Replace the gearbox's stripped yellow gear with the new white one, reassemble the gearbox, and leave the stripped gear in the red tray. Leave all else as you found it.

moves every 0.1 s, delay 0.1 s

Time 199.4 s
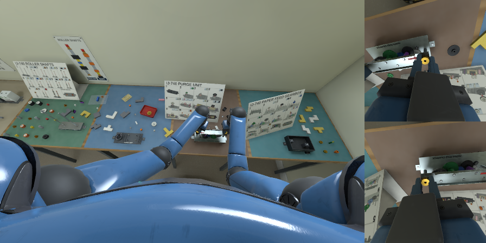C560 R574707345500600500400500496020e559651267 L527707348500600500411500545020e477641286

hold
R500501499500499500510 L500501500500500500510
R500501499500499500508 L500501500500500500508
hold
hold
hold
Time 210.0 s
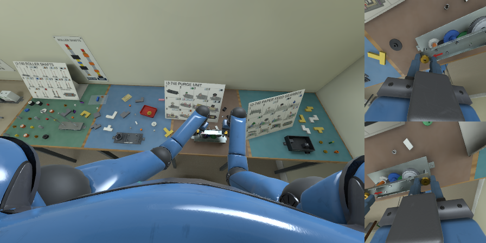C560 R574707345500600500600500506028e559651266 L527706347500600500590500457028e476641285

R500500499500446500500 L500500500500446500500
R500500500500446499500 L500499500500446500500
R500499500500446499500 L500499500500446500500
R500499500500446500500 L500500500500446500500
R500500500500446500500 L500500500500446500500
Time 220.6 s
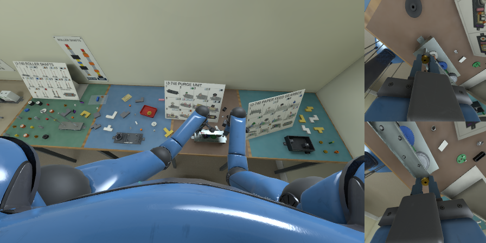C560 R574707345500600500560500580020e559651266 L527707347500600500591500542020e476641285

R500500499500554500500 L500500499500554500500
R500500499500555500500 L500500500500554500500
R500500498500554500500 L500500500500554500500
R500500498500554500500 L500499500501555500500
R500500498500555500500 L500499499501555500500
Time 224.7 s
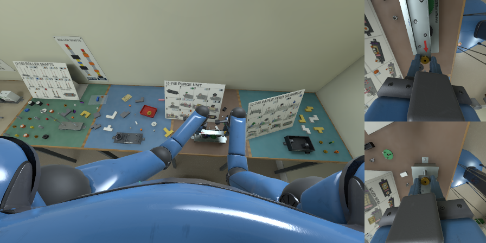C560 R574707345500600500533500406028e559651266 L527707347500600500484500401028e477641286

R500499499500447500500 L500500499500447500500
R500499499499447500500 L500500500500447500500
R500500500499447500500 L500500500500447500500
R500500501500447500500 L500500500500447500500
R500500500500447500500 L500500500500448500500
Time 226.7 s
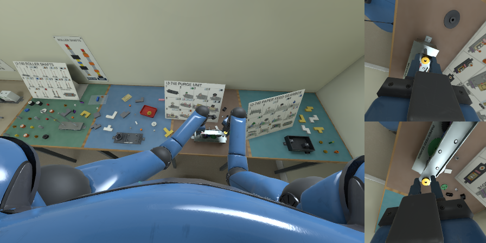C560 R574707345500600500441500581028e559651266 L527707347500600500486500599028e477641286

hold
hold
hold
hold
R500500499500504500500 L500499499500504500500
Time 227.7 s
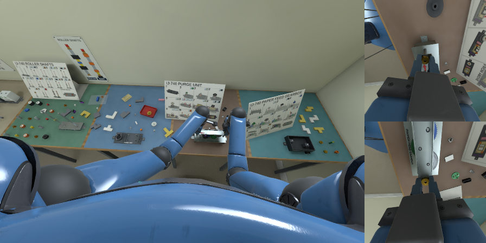C560 R574707344500600500512500599020e559651266 L527707347500600500558500581020e477641285

R500500499500553500500 L500499499500553500500
R500500499500553500500 L500499499500553500500
R500500499500553500500 L500499499500553500500
R500500499500553500500 L500499499500553500500
R500500499500553500500 L500499499500553500500
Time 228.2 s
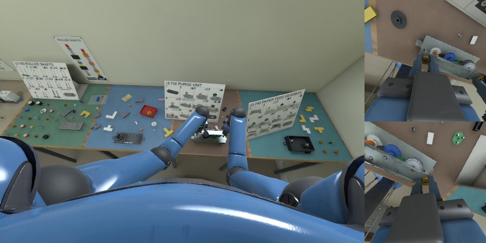C560 R574707345500600500591500542020e559651266 L527707347500600500600500493020e476641285

R500499499500553500500 L500499499500553500500
R500499499500553500500 L500499499500553500500
R500499499500553500500 L500499499500553500500
R500499499500553500500 L500499499500553500500
R500499499500553500500 L500499499500553500500
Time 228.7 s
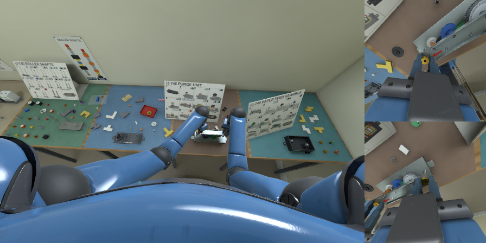C560 R574707345500600500583500444020e559651266 L527707347500600500547500412020e476641285

R499499499500553500500 L500499499500553500500
R499499499500553500500 L500499499500553500500
R499499499500553500500 L500499499500553500500
R499499499500553500500 L500499499501553500500
R499499499500553500500 L500499499501553500500
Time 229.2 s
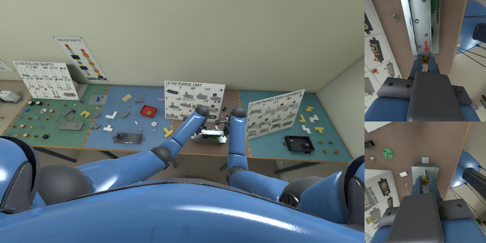C560 R574707345500600500496500400020e558651266 L527707347500600500449500414020e476641285

R499499499500553500500 L500499499500553500500
R499499499500553500500 L500499499500553500500
R499499499500553500500 L500499499500554500500
R500499499500554500500 L500499499500554500500
R500499499500554500500 L500499499500554500500
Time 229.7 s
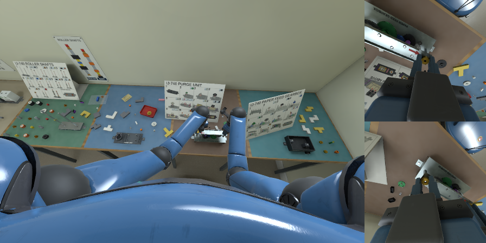C560 R574707344500600500413500450020e559651266 L527707347500600500400500497021e476641285

R500499499500550500500 L500499500500551500500
R499499499500532500500 L500499500500531500500
R499499500500512500500
L500499500501503500500
hold
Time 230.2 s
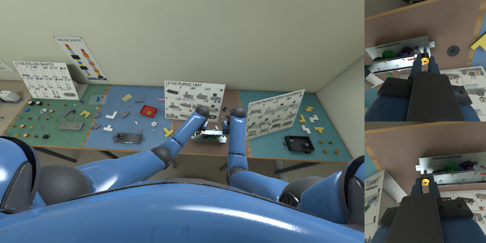C560 R574707344500600500400500496020e558651266 L527707347500600500410500543020e476641285

hold
R500499500501500500512 L500499500500501500512
hold
R500499500500500500500
hold
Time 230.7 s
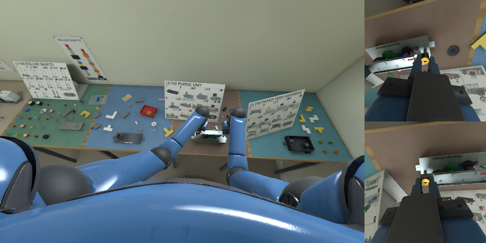C560 R574707345500600500400500496021e559651266 L527707347500600500410500544032e476641286

hold
hold
L500499499
R500497500 L500495499
R500491499500500500540 L499490499500499500540
R503483495500497500540 L495480497500496500540
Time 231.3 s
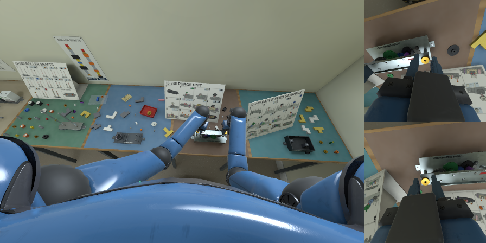C560 R574706345500600500400500496032e559651266 L527706347500600500410500544032e476641285

R506478490500493500540 L489472494500493500540
R508479486500491500540 L483476490500491500540
R510483484500490500540 L478486487500489500540
R512489483500489500540 L480493488500487500540
R513494482499488500537 L483498490499485500530
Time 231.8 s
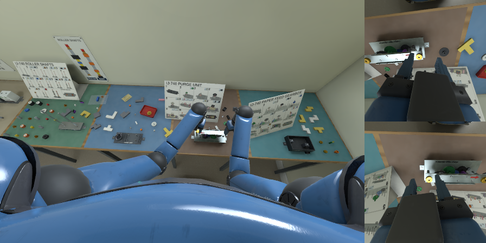C560 R578696338500600501402500482064e559653261 L519695343500600501404500529071e469646279

R514498481499486500500 L479500488499484500500
R515500478500485500500 L472500484500485500500
R519499472500485500500 L465500480500485501500
R523499466500485499500 L460500477500484501500
R524500463500485499500 L459500476500484500500
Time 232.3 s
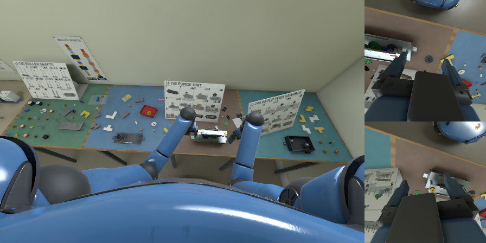C560 R586695327499600500409500458093e558654253 L505695335500600500400500502094e461651270

R525500462500484500500 L459500477500483500500
R528500461499482500500 L460500477500483500500
R529500461499482499500 L462500478499484500500
R525500466500485499500 L468501482499487501500
R518500474500489500500 L477501487500491501500
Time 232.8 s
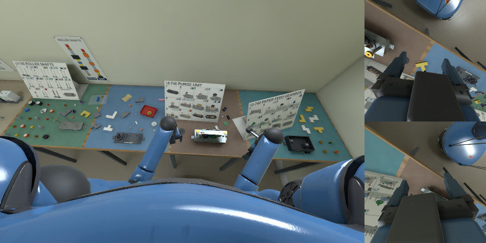C560 R602695304500600500429500429093e553654242 L481695322501600500405501468094e447654250

R510500486499494500500 L488500493500495501500
R503500496499498499500
L500500501
hold
R500500500500500500500
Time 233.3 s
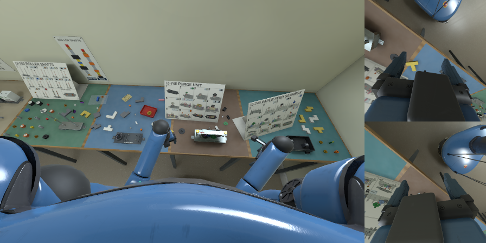C560 R605695298500600500435500424093e552654241 L476695319500600500408500462094e446654248

hold
L500500500
hold
hold
hold
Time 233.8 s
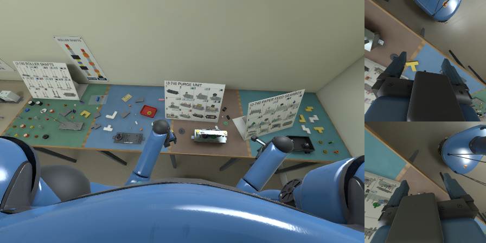C560 R605695298500600500435500424093e552654241 L477695319500600500407500462094e446654248

hold
L499500500
hold
hold
hold
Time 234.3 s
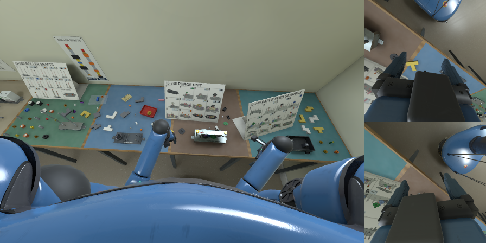C560 R605695298500600500435500424093e552654241 L476695319500600500407500462094e446654248

hold
hold
hold
hold
hold
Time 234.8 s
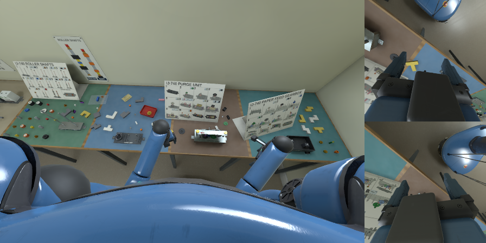C560 R605695298500600500435500424093e552654241 L476695319500600500407500462094e446654248

hold
hold
hold
hold
hold
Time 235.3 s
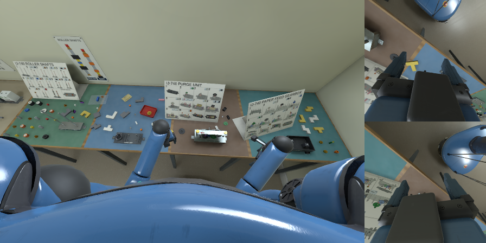C560 R605695298500600500435500424093e552654241 L476695319500600500407500462094e446654248

done
